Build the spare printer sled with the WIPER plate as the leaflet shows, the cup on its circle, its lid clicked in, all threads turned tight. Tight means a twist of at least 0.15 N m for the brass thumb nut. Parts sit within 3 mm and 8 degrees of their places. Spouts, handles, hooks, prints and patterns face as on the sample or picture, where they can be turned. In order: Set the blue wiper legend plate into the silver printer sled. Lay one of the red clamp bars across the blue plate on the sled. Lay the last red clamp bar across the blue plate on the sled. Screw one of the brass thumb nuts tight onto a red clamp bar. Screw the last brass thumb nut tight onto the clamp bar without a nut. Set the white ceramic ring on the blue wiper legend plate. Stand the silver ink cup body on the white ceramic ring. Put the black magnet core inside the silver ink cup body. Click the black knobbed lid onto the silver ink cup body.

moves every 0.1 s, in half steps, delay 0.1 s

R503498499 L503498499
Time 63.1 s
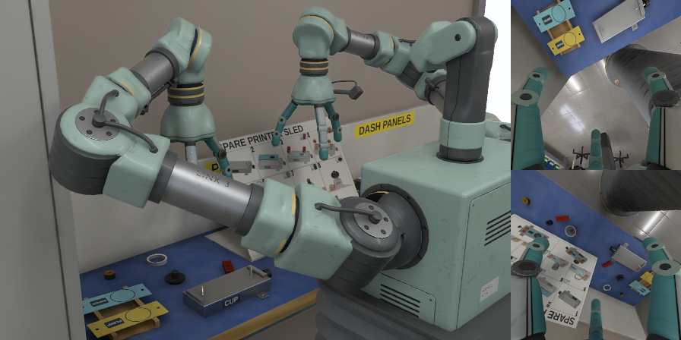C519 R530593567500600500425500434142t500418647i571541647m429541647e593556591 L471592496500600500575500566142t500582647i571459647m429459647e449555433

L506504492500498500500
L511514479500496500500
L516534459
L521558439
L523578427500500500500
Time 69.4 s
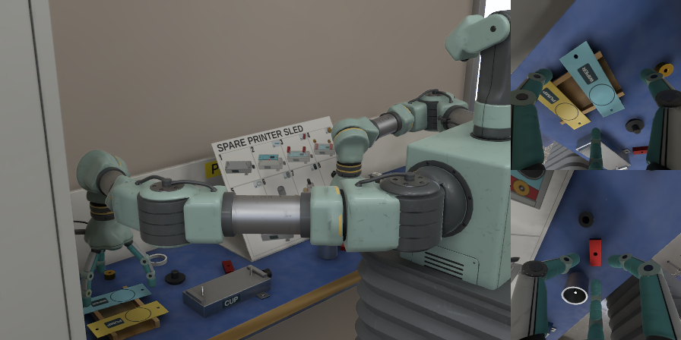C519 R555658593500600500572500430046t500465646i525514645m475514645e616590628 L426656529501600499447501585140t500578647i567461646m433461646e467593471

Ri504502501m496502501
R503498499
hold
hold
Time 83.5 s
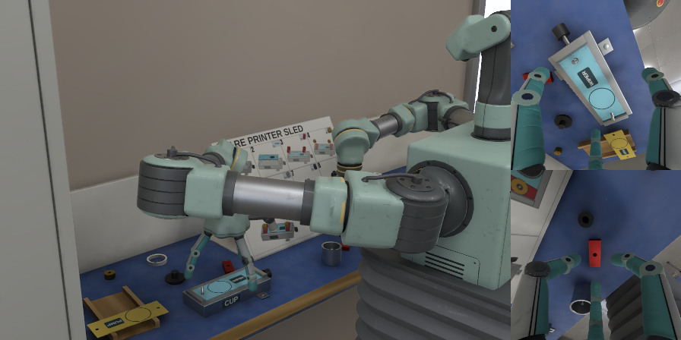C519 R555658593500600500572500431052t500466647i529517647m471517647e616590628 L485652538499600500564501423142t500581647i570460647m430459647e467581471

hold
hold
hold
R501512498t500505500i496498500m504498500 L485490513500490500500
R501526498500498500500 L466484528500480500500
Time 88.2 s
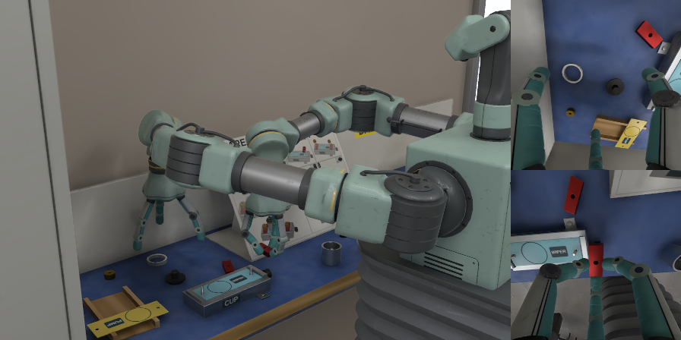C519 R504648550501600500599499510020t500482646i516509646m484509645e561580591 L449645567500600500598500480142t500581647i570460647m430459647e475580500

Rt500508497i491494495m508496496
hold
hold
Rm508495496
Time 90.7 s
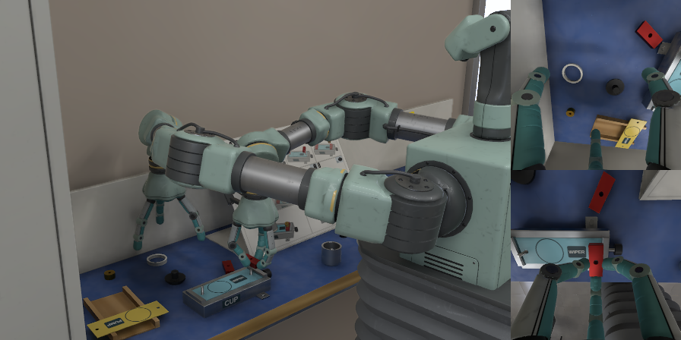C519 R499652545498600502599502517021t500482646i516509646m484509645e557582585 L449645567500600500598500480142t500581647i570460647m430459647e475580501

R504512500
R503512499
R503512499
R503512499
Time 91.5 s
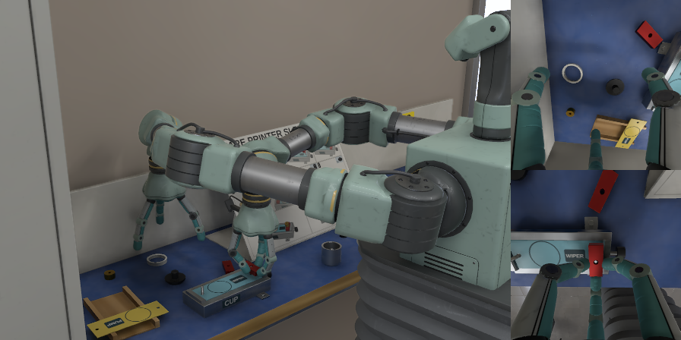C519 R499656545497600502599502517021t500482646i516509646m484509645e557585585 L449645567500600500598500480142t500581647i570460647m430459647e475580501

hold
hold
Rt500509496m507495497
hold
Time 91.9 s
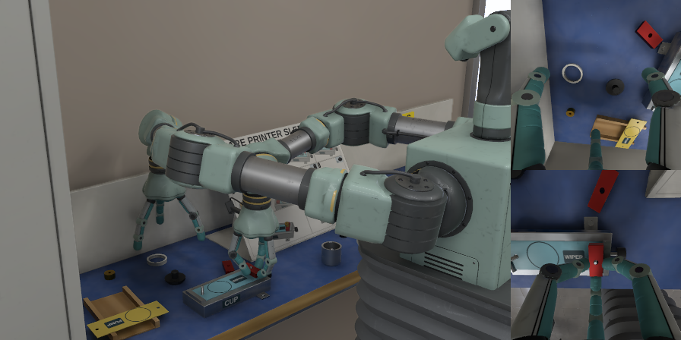C519 R499657545497600502599502517021t500482646i516509646m484509645e557586585 L449645567500600500598500480142t500581647i570460647m430459647e475580501

hold
Rt500504498i496496498m504497498 Lt500492500i493503500m507505500
Rt500499500i500499500m501500500 Lt500488500i490505500m510506500
Rt500498500i501501500m499501500 Li491505500m510506500
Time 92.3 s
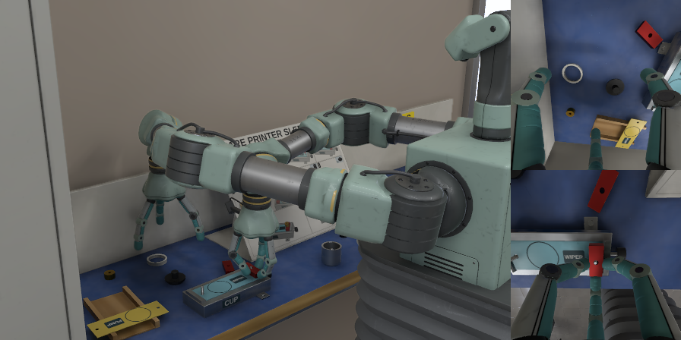C519 R499657545497600502599502517022t500481646i517509646m484509646e557586585 L449645567500600500598500480131t500573647i564463648m437463647e475580501

Rt500498500i502501500m498502500 Lt500493499i492505499m510505499
Rt500497500i503502500m497502500 Lt500495500i492505499m510506500
Rt500492500i508504500m493504500 Lt500495500i491505499m510506500
Rt500489500i511506500m490505500 Lt500494500i490505500m511506500
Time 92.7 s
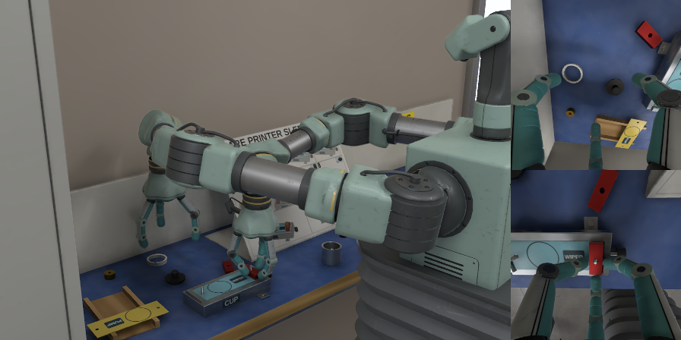C519 R499657545497600502599502517028t500478647i519511646m481511646e557586585 L449645567500600500598500480111t500566647i555469647m447469646e475580501

R503498499t500491500i509505501m492505501 Lt500493500i489506500m510506500
Ri504503501 Lt500492500i489506500m510506500
Lt500491500i490506500m510506500
Rm499501500 Lt500491500i490506500m510506500
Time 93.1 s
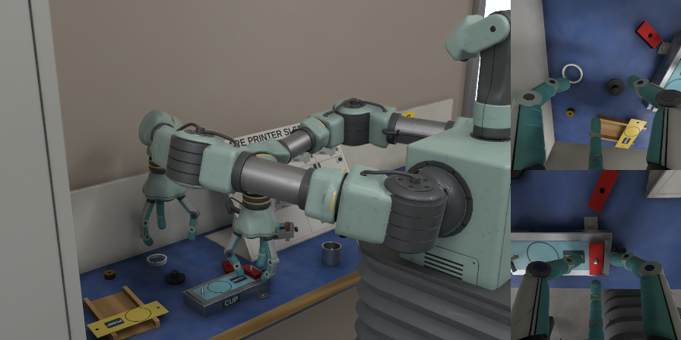C519 R499657545497600502599502517048t500468647i528516647m473516647e557586585 L449645567500600500598500480087t500557647i542475647m459476647e475580501

Lt500491500i490506500m510506500
Rm499500500 Lt500492500i491505500m504503500
Lt500489500i496503500m504502500
Lt500488500i497502500
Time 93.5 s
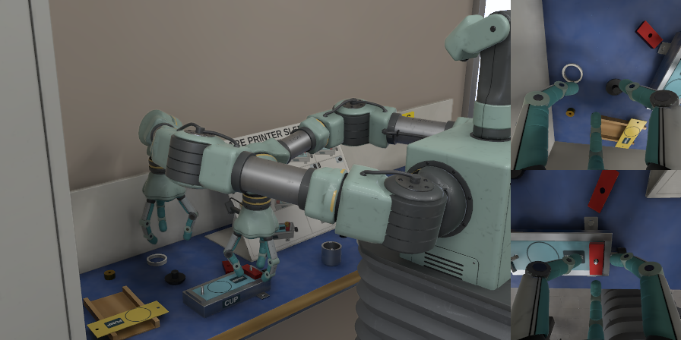C519 R499657545497600502599502517049t500467647i528516647m472516647e557586585 L449645567500600500598500480064t500546647i532482647m468482647e475580501

Lt500498499i497502499m503502499
Lt500493498i487507496m512507496
Lt500498500i498501500m502501500
Lt500489498i492505497m509505497
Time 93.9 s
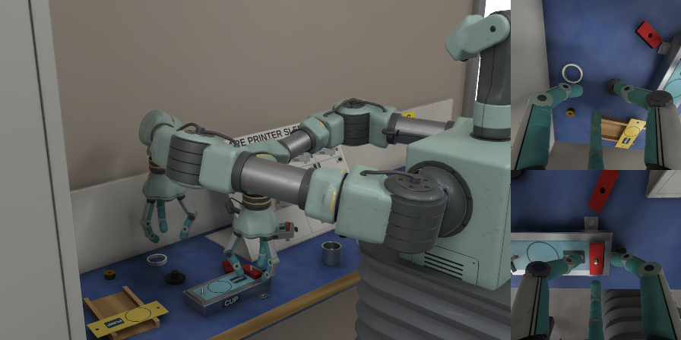C519 R499657545497600502599502517049t500467647i528516647m472516647e557586585 L449645567500600500598500480046t500537646i524486645m475486645e475580501

Lt500498501i506497502m494497502
hold
hold
Lm497498501
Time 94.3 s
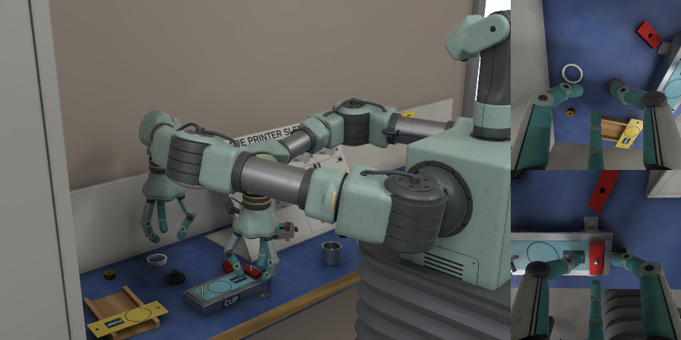C519 R499657545497600502599502517049t500467647i528516647m472516647e557586585 L449645567500600500598500480049t500533646i528484646m472484646e475580501

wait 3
R509488504
R516470512500498500500
R539456535500492500500
R567454562500484500500
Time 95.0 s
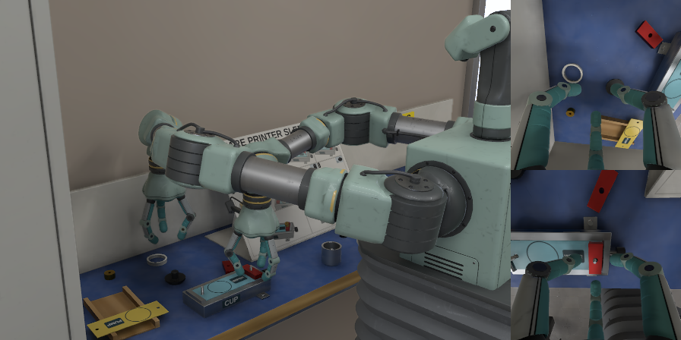C519 R500656545497600502598502517049t500467647i528516647m472516647e557585586 L449645567500600500598500480052t500534647i529483647m470483647e475580501

R599460589500476500500e581472603 L518500500
R620470609498470499500 L543504503500502500500
R633476619499468497500 L579512508500506500500
R639482625499466497500 L615524510500510500500
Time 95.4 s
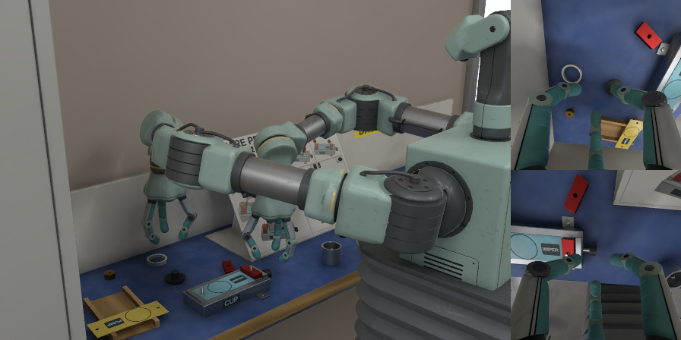C519 R511650556497600502596502527049t500467647i528516647m472516647e567580599 L451645567500600500598500480052t500534647i529483647m470483647e475580500

R641488626501466498500 L642534510500514500500e496526496
R641494626501466498500 L657546511500516500500
R641500626499466497500 L646552512500514500500
R640502627499466497500 L616556509500510500500
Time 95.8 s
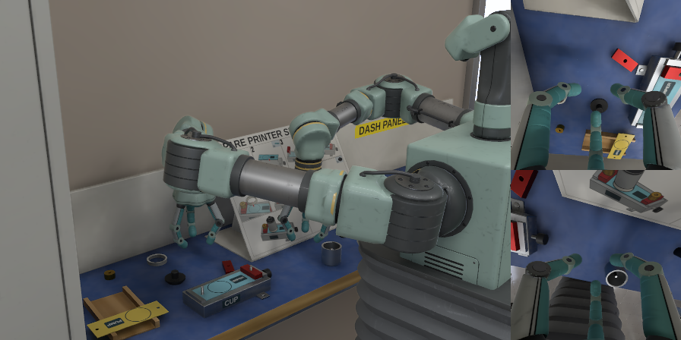C519 R530648575497600501590502543049t500467647i528516647m472516647e587577616 L468649569499600500597501474052t500534647i529483647m470483647e474582498

R640506627500466496500 L577548507501506498500
R640508627500466496500 L542532501501504498500
R639512625501466498500
R639516625501466498500
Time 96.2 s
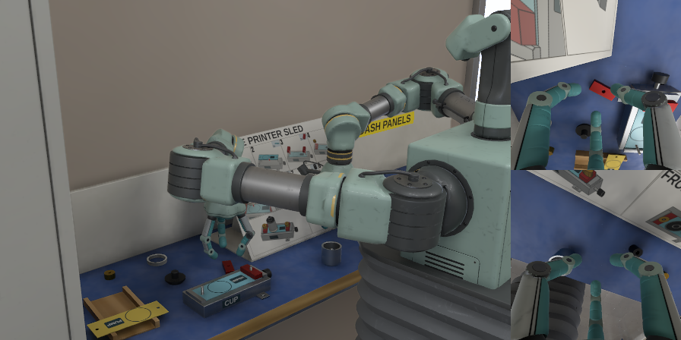C519 R553649596499600500580501560049t500467647i528516647m472516647e619575628 L483658570500600500595500470052t500534647i529483647m470483647e474587501

R636522621501466498500
R630526616499468497500
R612530598499472497500
R587534577501478498500
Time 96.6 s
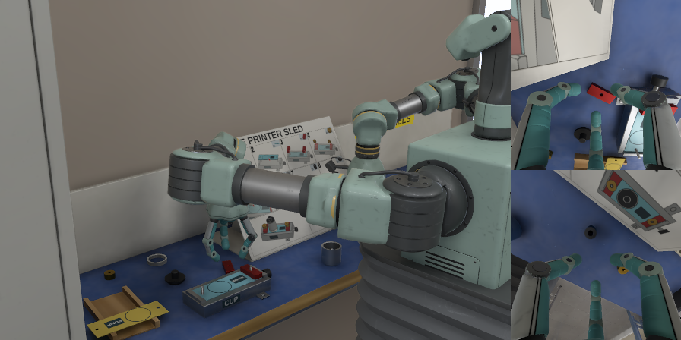C519 R571652612499600500570500571049t500467647i528516647m472516647e638576629 L484658570500600500595500469052t500534647i529483647m470483647e474587501

R558530549501484498500
R531522527
hold
hold
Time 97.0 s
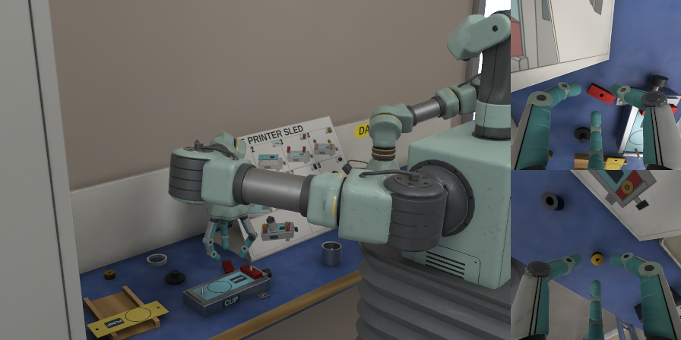C519 R582657622500600500563500578049t500467647i528516647m472516647e650579629 L484658570500600500595500469052t500534647i529483647m470483647e474587501

R501498498
hold
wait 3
R496496494
hold
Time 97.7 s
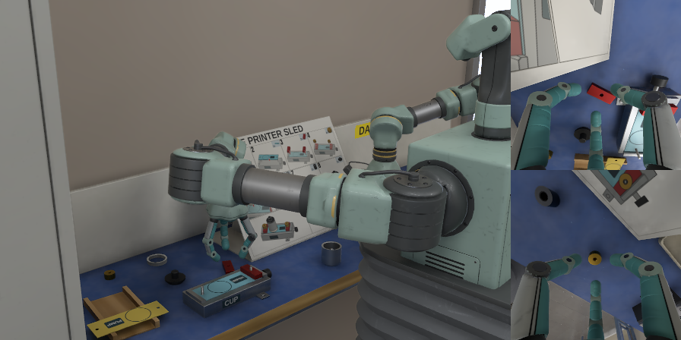C519 R583658623500600500563500578049t500467647i528516647m472516647e650579628 L484658570500600500595500469052t500534647i529483647m470483647e474587501

hold
L500498496
hold
hold
hold
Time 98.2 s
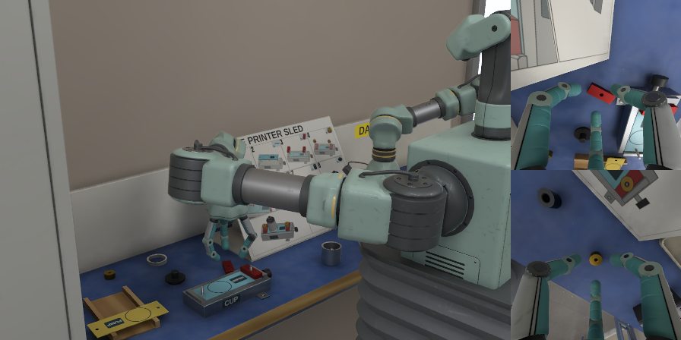C519 R582657623500600500563500578049t500467647i528516647m472516647e650579629 L484658570500600500595500469052t500534647i529483647m470483647e474587500

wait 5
L497510496t500495500i496502500m505503500
L496524496
L496538496t500495500i496502500
L497540496t500495499i493504498m507504498
L500530496t500499500i499501500m501500500
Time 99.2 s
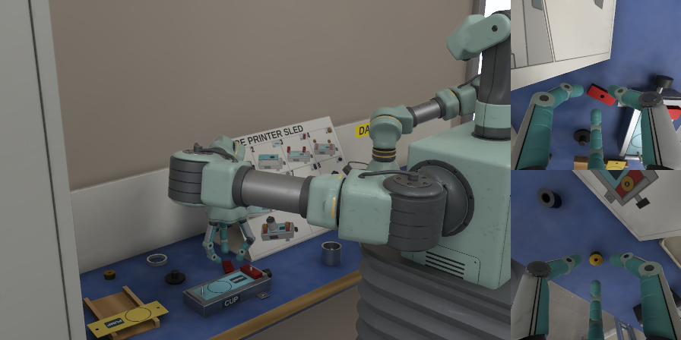C519 R582657623500600500563500578049t500467647i528516647m472516647e650579629 L483661570500600500595500469042t500529647i526485647m475486647e474589500

L501516498
L501506498500500500500
hold
hold
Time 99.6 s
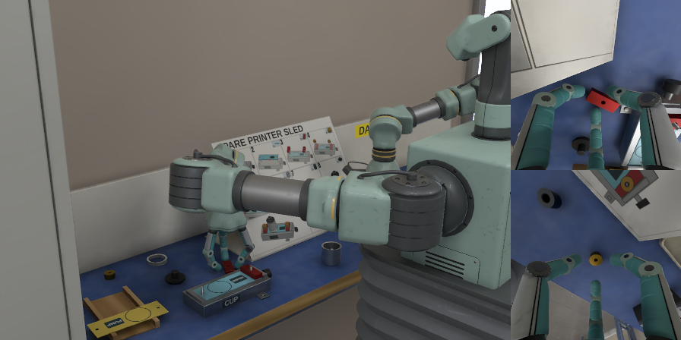C519 R582657623500600500563500578049t500467647i528516647m472516647e650579629 L483665570500600500595500469039t500527647i524486646m476486647e474592501

L502498496
Lt500496500i497502500m504502500
Lt500489500i490505500m509506500
Lt500496499i495502498m505503498
Lt500492497i489506495m511507495
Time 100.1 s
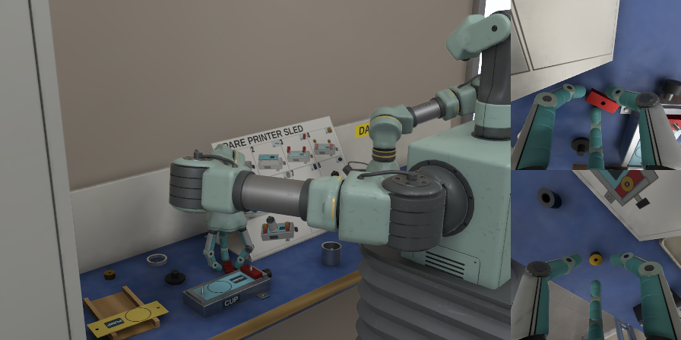C519 R582657623500600500563500578049t500467647i528516647m472516647e650579629 L483665570500600500595500469028t500521647i519489647m481489647e474592501

Lt500488495i484509492m516509492
Lt500489496i487508495m513508494
L499494497m512507495
L499474493500498500500t500490496m512507494
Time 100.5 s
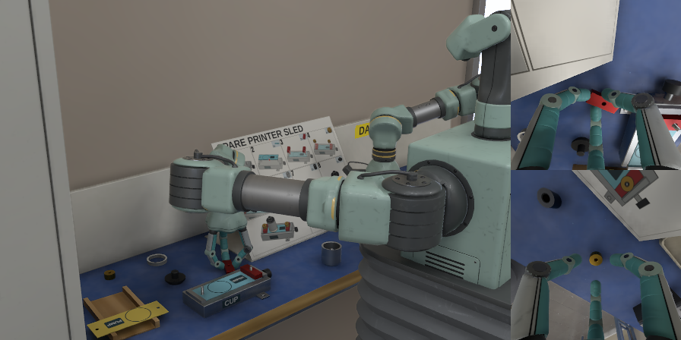C519 R582657623500600500563500578049t500467647i528516647m472516647e650579629 L483665570500600500595500469020t500519646i515491645m485491645e474592501

L495450482500492500500
L484432447500472500500i488507494m513508494
L472426408500454500500t500489495i487507493m513508493
L459430366500452500500
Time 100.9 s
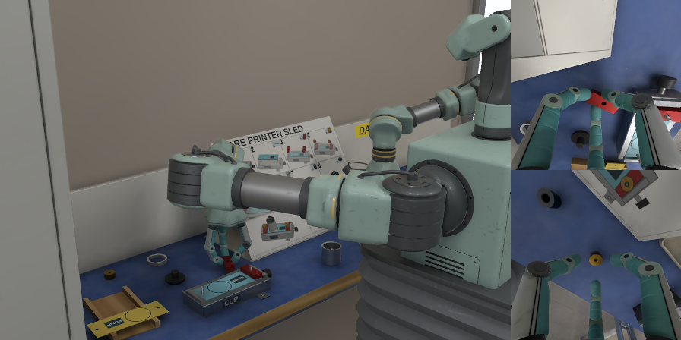C519 R582657623500600500563500578049t500467647i528516647m472516647e650579629 L482659567500600500597500475020t500519646i515491645m485491645e472587495

L451438342500460500500
L449450332500462500500i486507493m514509493
L452462340500458500500
L461484367498458499500
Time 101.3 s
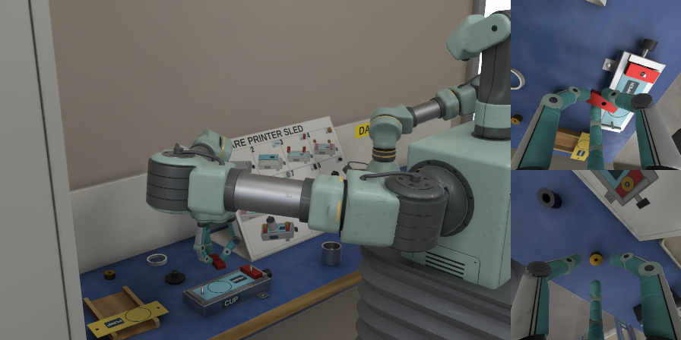C519 R582657622500600500563500578049t500467647i528516647m472516647e650579629 L476651548500600500600500495020t500519646i515491645m485491645e468583478

L472504403498464499500
L484512443
L492512471
hold
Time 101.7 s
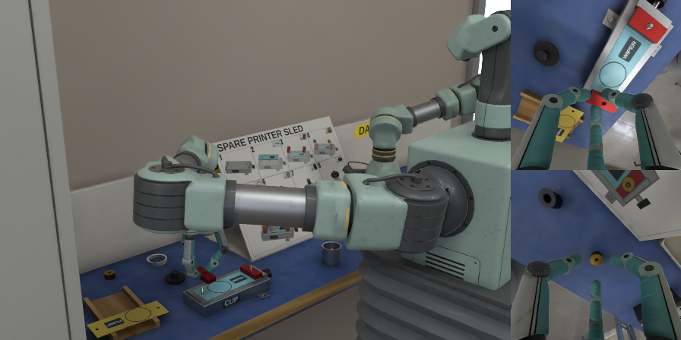C519 R582657622500600500563500578049t500467647i528516647m472516647e650579629 L470650531500600500599500514020t500519646i515491645m485491646e467583461

L501500494500498500500
hold
hold
hold
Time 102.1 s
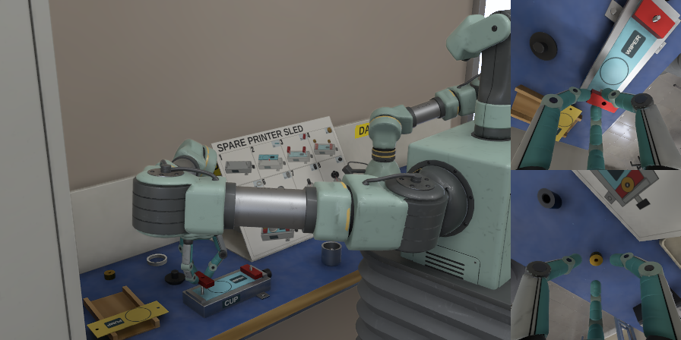C519 R582657622500600500563500578049t500467647i528516647m472516647e649579629 L470651530500600500599500516020t500519646i515491645m485491646e467584459

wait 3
L503498499
L502498501i488508493m514509492
hold
hold
L503498499
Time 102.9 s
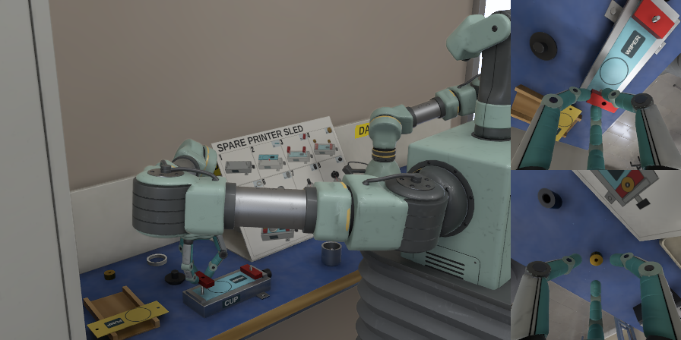C519 R582657622500600500563500578049t500467647i528516647m472516647e650579629 L470651530500600500599500517020t500519646i515492645m485491646e467584460

hold
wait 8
L500498500496502500500
L498498499494502499500
L498500499492502498500
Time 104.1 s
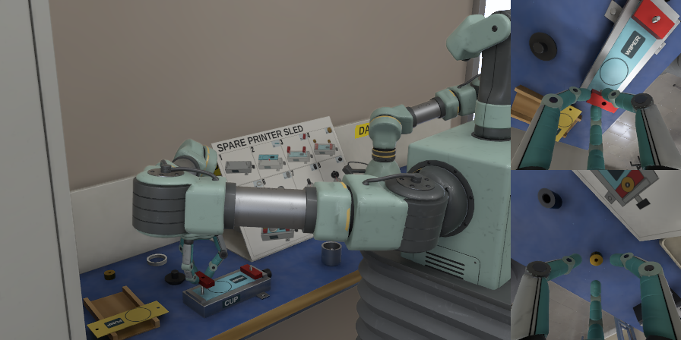C519 R582657622500600500563500578049t500467647i528516647m472516647e650579629 L470651530500600499599500516020t500519646i515492645m485491646e467584460

L498502499494502499500
L498506499
L501508498
L501512498
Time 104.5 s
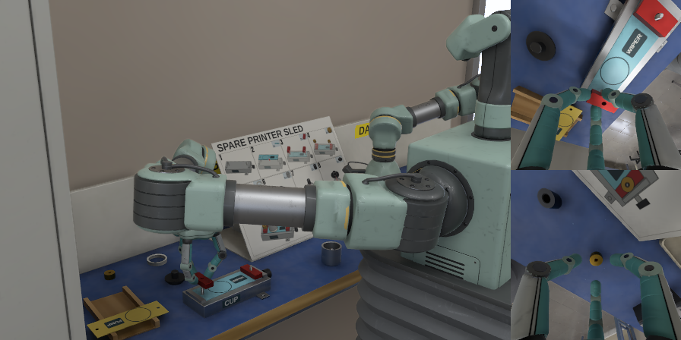C519 R582657622500600500563500578049t500467647i528516647m472516647e650579629 L470652530501600496599500515020t500519646i515492645m485491646e467583462

L503512499
L503514499
L501512498
L501512498i487506493m514510491
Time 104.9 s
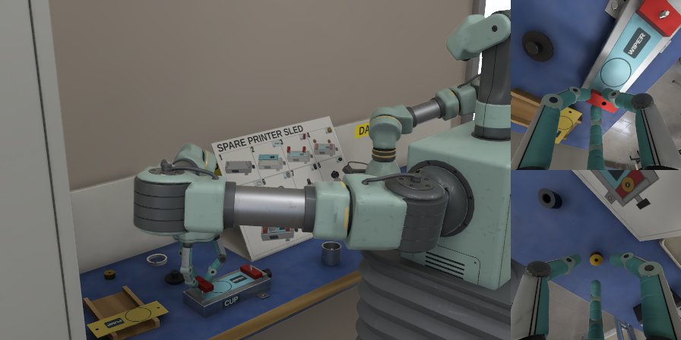C519 R582657622500600500563500578049t500467647i528516647m472516647e650579629 L470654530501600496599500515020t500519646i515492645m485491646e466584462

L501512498
L501512498
L501512498
hold
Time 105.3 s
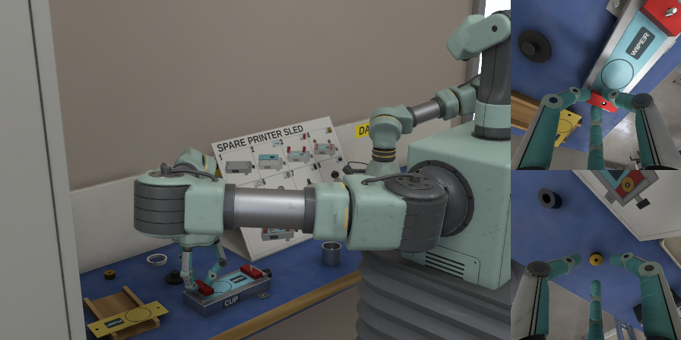C519 R582657622500600500563500578049t500467647i528516647m472516647e650579629 L470656530501600496599500515020t500519646i515491645m485492645e466586463

hold
hold
hold
Rt500504500i496498500m504498500 Lt500491496i491506495m511507494
Rt500505500i496497500m505497500 Lt500497499i497502499m504503498
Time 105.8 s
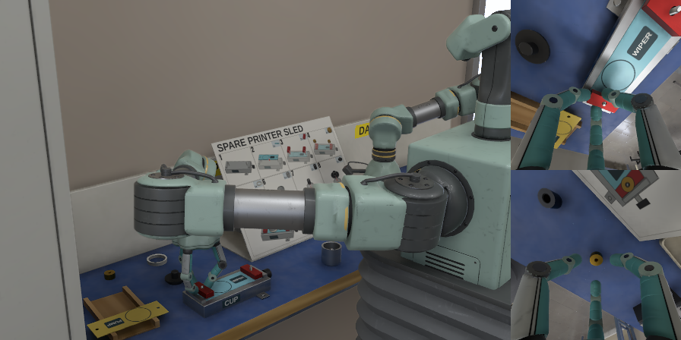C519 R582657622500600500563500578049t500467647i528516647m472516647e650579629 L470657530501600496599500515020t500519646i515491645m485492645e466586463

Rt500505500i496497500 Lt500501500i501500500m499500500
Rt500504499i495497498m505497498 Lt500502500i501499500m498499500
Rt500501500i499500500m501500500 Lt500503500i502498500m497498500
Lt500504500i503497500m496498500
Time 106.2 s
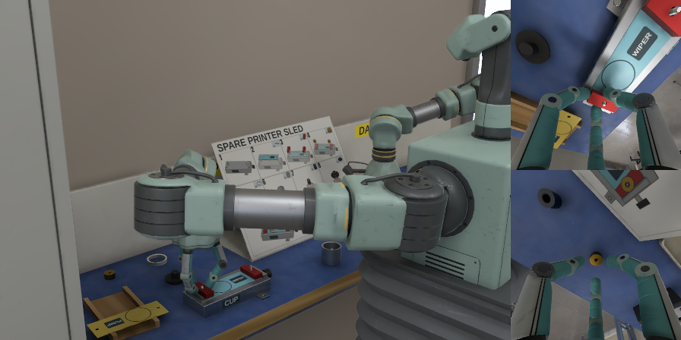C519 R582657622500600500563500578036t500474646i522513646m478513646e650579629 L470657530500600496599500515025t500522646i517491645m482491646e466586463

Ri501501501 Lt500504500i505497501m495497501
Lm496497501
Lt500502500i504498501m496497501
hold
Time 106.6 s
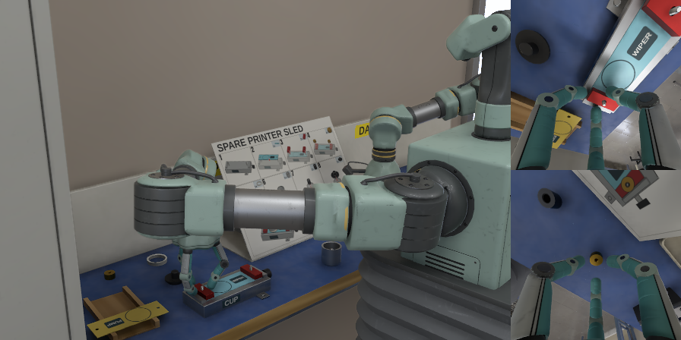C519 R582657622500600500563500578038t500473647i523514647m477514647e650579629 L470657530500600496599500515034t500526646i521488646m479488646e466586463

R501500498 L501494498m497498501
R501512498 L499478497500494500500m497498501
R500526500 L496456496500486500500
R500538500 L487432491499466502500m500499500
R501542498 L476416486501446503500m501501500
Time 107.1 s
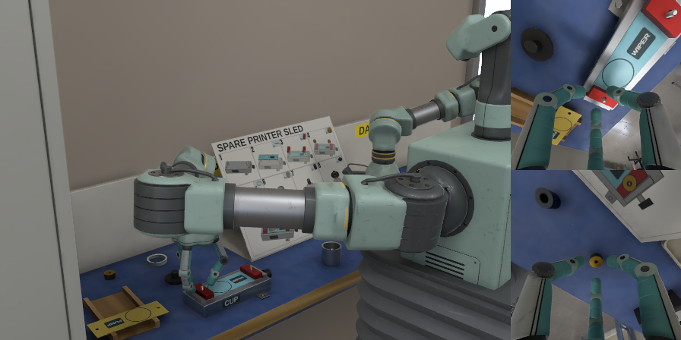C519 R582660623500600500563500578038t500473647i523514647m477514647e649580629 L469654530501600496598500518038t500526646i523487646m475486647e466585462

R501532498 L466410483501426503500
L459410480503412504500
L455412478503404504500
L455412478503402504500
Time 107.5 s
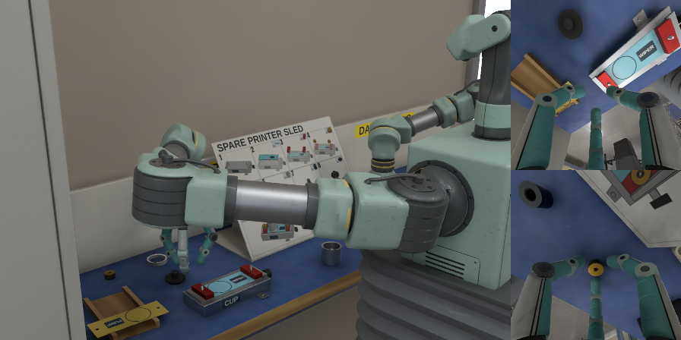C519 R582664623500600500563500578038t500473647i523514647m477514647e648583629 L464641528501600496586501552037t500526646i523487646m476487647e467580459

L454414480503400504500
L454414480503400504500
L454416480501400503500
L455418478502402501500
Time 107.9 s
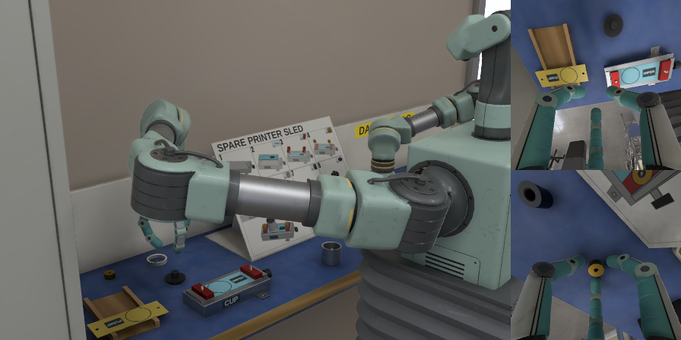C519 R582665623500600500563500578038t500473647i523514647m477514647e648583629 L457629525500600498549502587037t500526646i523487646m477487647e468575456

L457424479502406501500
L461430480502414501500
L468442484502428501500
L477454488502444501500
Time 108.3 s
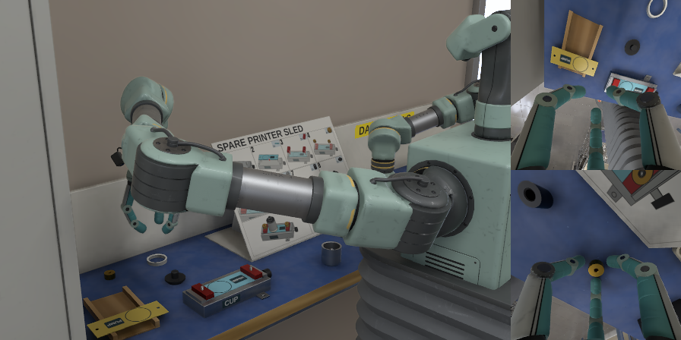C519 R582665622500600500563500578038t500473647i523514647m477514647e648583629 L450618522501600499504501600037t500526646i523487646m477487647e469571455

L487470491501464503500
hold
hold
hold
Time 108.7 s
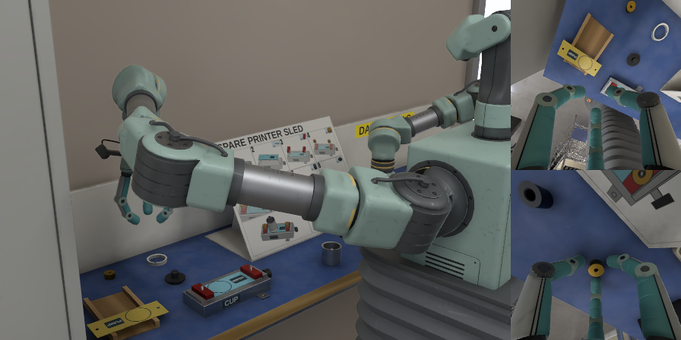C519 R582665623500600500563500578038t500473647i523514647m477514647e648583629 L448614521500600500483500599037t500526646i523487646m477487647e469569455

L501498498
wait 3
R503498499
hold
hold
R503498499t500508500i493495500m507496500
Rt500502499i497498499m503498499
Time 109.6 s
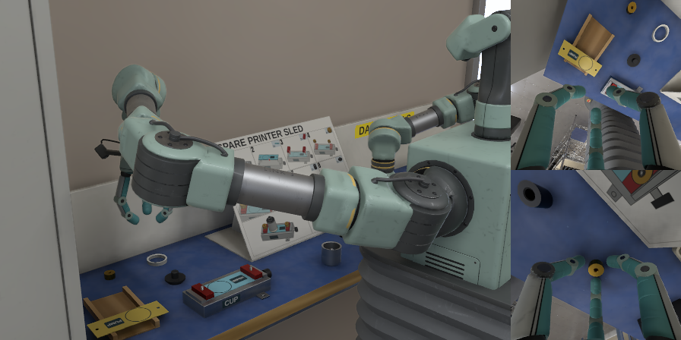C519 R582665623500600500563500578035t500475647i522513647m478513647e648583629 L448614521500600500483500599037t500526646i523487646m477487647e469569455

Rt500506498i491495497m509495497
Rt500505500i495498500m504497500
Rt500503501i497499501m502498501
Rt500502501i498499501m502499501
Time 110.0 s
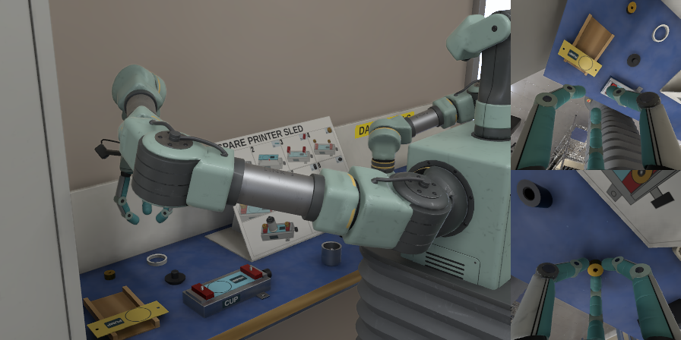C519 R582665623500600500563500578022t500480646i516509646m484509646e648583629 L448614521500600500483500599037t500526646i523487646m477487647e469569455

Rt500501499i497498498m503498498
Rt500507497i491494495m509495495
Rt500511494i486491491m514492491
Ri486492492m513493493
R497486496t500511495
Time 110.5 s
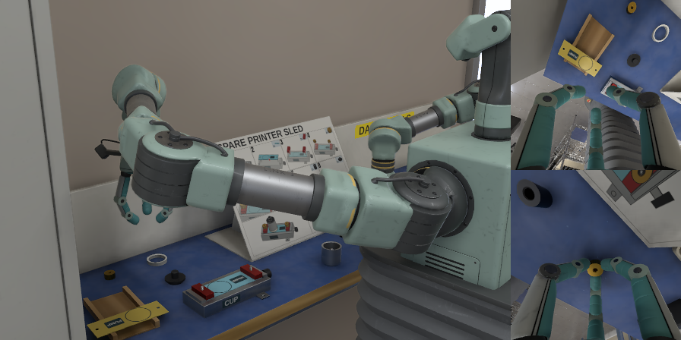C519 R582665623500600500563500578018t500482646i514508645m486508645e648583629 L448614521500600500483500599037t500526646i523487646m477487647e469569455

R492466489501494503500
R470448471501482503500
R439440443500464500500
R408440416500446500500
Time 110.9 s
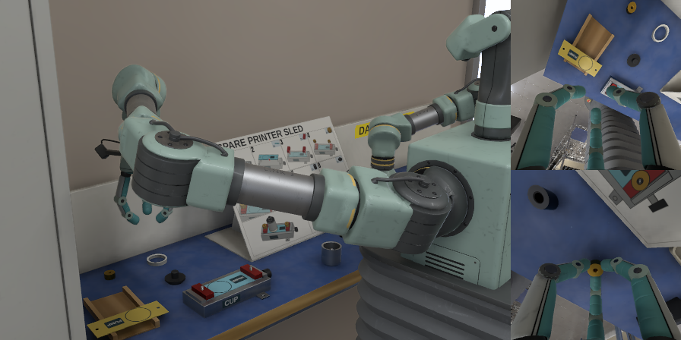C519 R581662622500600500561500579018t500482645i514509645m486508645e648582629 L448614521500600500483500599037t500526646i523487646m477487647e469569455

R384446396501432498500
R371450382500424500500
R365458377500420500500
R364464374500420500500
